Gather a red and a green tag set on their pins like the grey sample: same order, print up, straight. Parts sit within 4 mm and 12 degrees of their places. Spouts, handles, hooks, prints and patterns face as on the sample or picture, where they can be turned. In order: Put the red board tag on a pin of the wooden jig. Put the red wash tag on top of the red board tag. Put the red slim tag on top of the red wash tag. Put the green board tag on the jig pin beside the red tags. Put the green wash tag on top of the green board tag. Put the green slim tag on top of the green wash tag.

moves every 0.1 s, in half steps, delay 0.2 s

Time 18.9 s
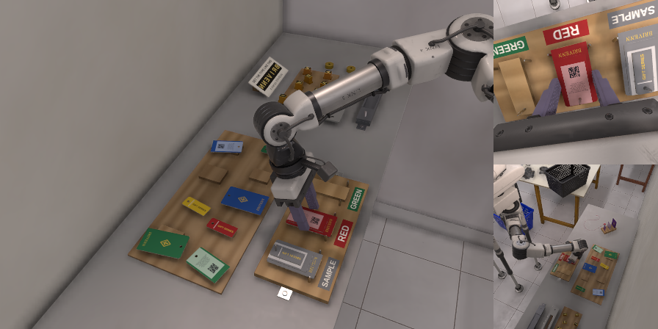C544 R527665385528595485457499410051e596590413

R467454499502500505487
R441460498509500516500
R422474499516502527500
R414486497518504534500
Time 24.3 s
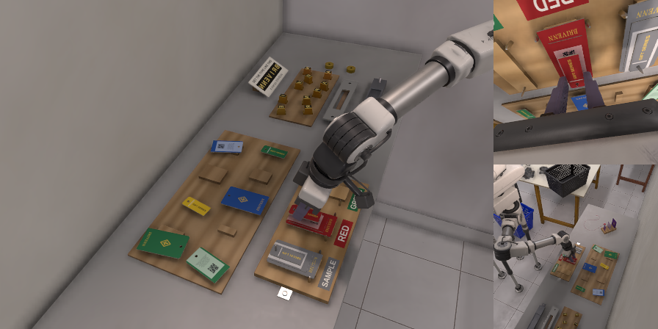C544 R522664388471594516456501410025e617588417

hold
R500502500
hold
hold
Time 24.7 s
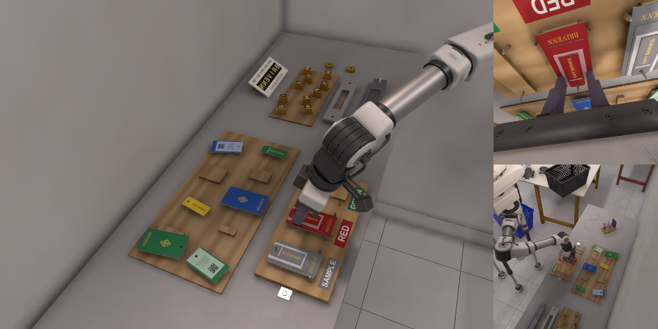C544 R522666387471594516456501410032e617588417

hold
R500490500
R497478501
R482464498
R462458493502498501534
R431464486502496501500
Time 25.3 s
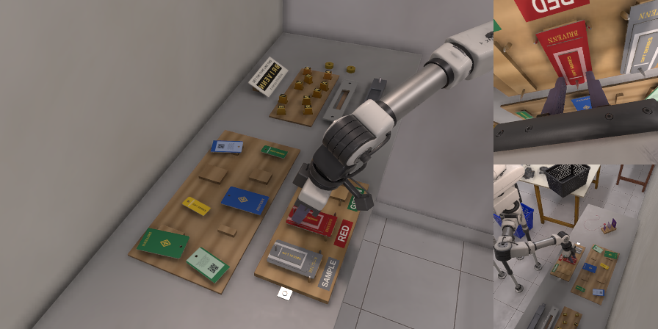C544 R521663388471594516456501410032e617587417

R404474483499494502500
R388484481499492502500
R384492480501492503500
R383496477501490503500
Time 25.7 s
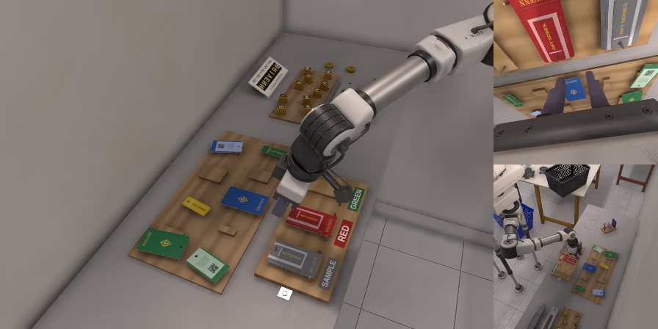C544 R506656385470594515459501409032e601587414

R383500477501490504500
R382504479501492504500
R384508480501492504500
R384512480501490504500
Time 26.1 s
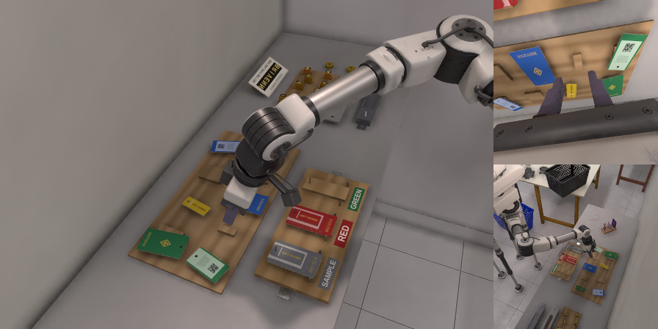C544 R482655380467594513465501406054e581591406

R388516481501490504500
R404520483
R424520486501496503500
R450520492
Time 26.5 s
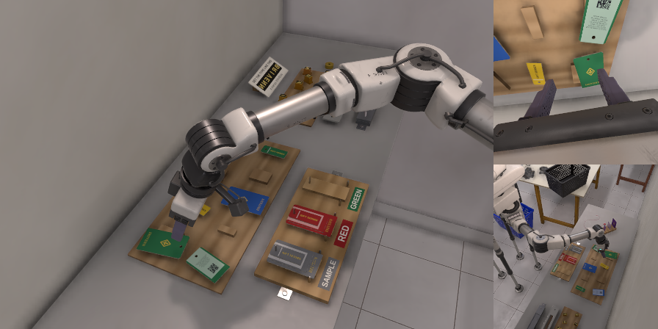C544 R459657376465593510471500404066e564598395

R472518496
R489512500
hold
hold
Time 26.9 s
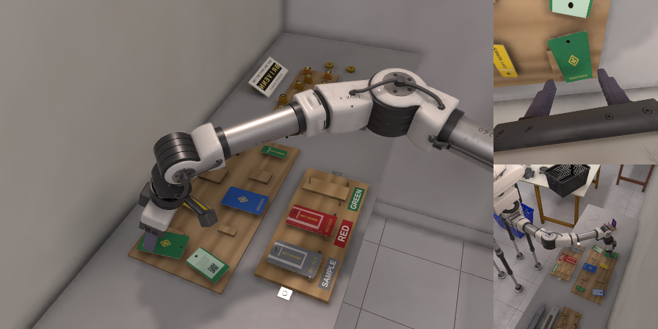C544 R450661375464593510472500404066e558602389

hold
R500512500500500500494
R501522498
R501528498499500502500
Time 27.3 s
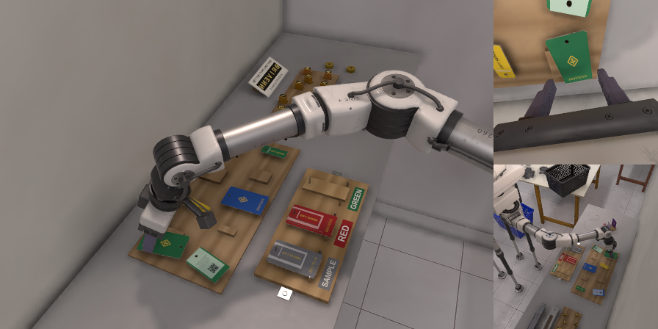C544 R449662375464593511472500404066e558602390

R500524500
R499518502
R500512500
hold
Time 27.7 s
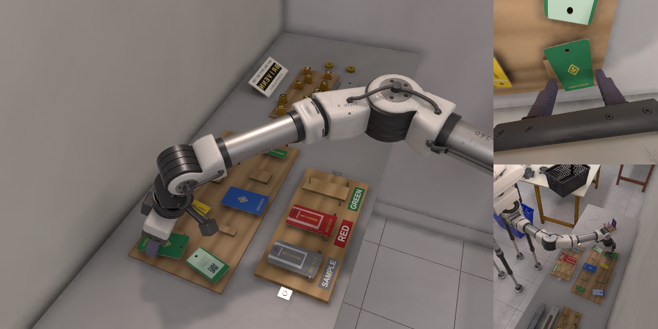C544 R449667375463592510472500404060e558604390

hold
R501502498500500500490
hold
hold
hold
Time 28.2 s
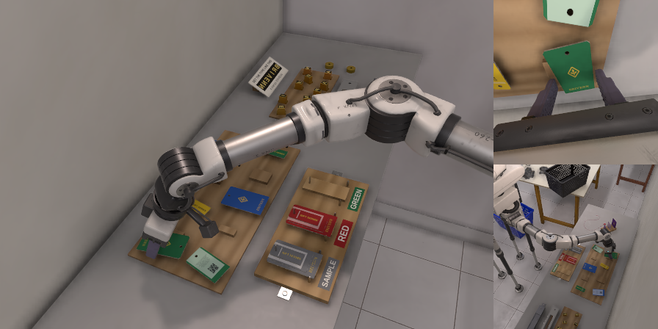C544 R449667375463592511472500404060e558605390

R499502497
hold
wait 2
R498494499
R502482501
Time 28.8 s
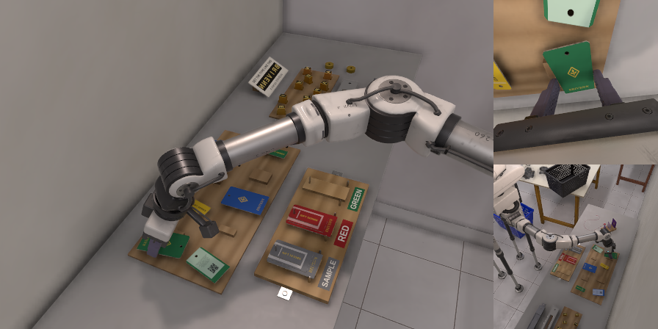C544 R450667375463592511472500404054e558605390

R515466505501494498500
R534456512505486493500
R556456522509464486500
R573464528514440479500
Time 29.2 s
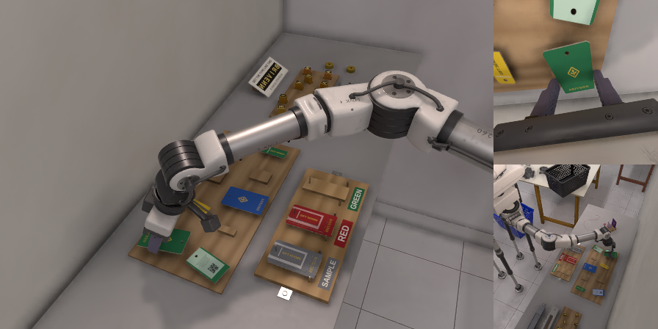C544 R454660376465593510479503402054e561601392

R582474532516422474500
R585480530516414472500
R585486530512410472500
R587488531509410474500
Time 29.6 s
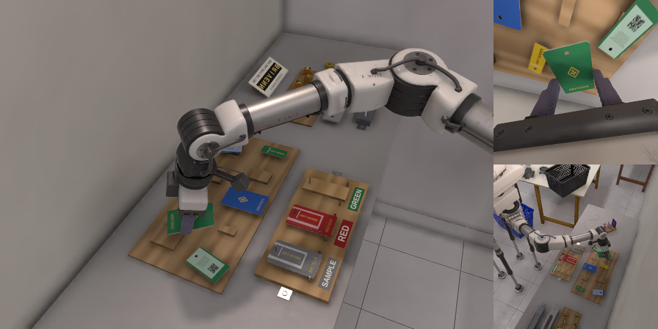C544 R469656381476597506527512404054e570596400

R587490531504410476500
R587492531502410477500
R587496531497408478500
R587498531495408479500
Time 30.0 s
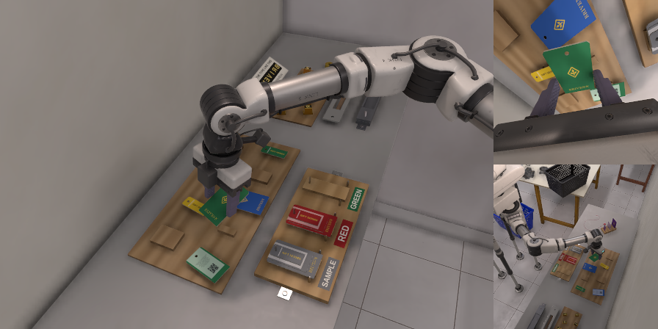C544 R486653387491600500580507440054e579595406

R587498531490410480500
R588500532488410481500
R587502531483410483500
R587502531480410484500
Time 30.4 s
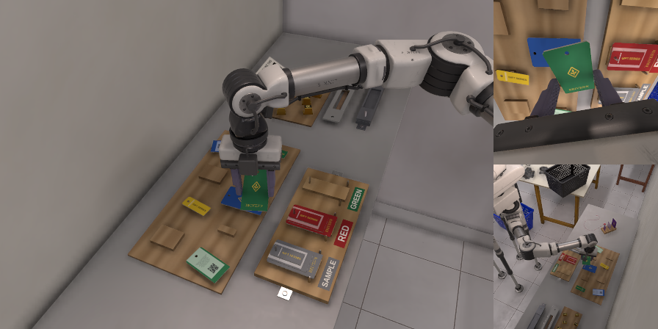C544 R504653394507600494600493501054e589597412

R587504531478410486500e546508519
R587506531475412487500e544488514
R585510530472416488500e545476510
R583510530472422490500e544472507
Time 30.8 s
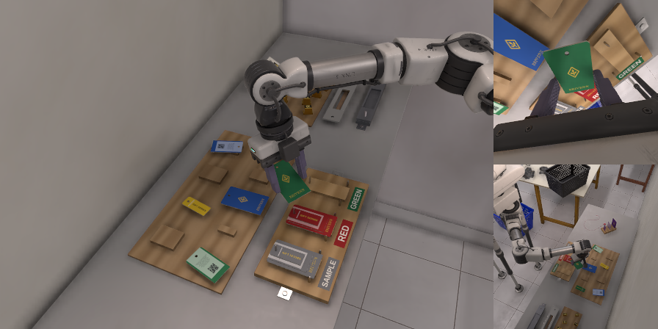C544 R522654400522597488578489561054e598598416

R576514525475442493500e544478507
R564516523484464496500e546488508
R541518515492482497500
R523514508
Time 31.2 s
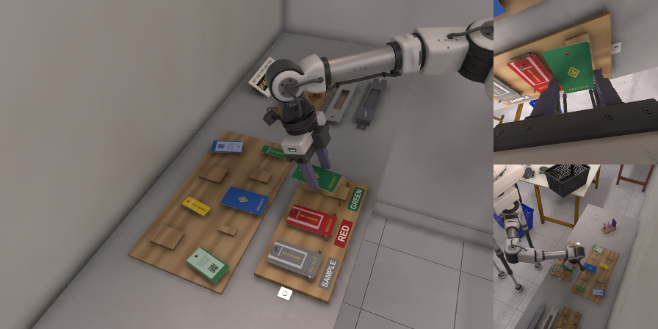C544 R539657405533593484544499590054e608594417

R508508503
hold
hold
R500506500
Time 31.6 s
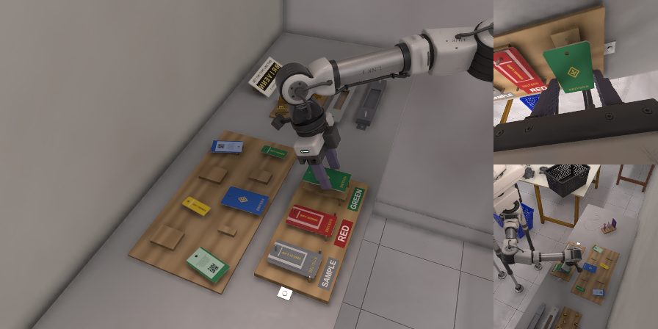C544 R541659406534593485543499590054e610595418

R503512499
R503516499
R502518501
R500524500
R500528500
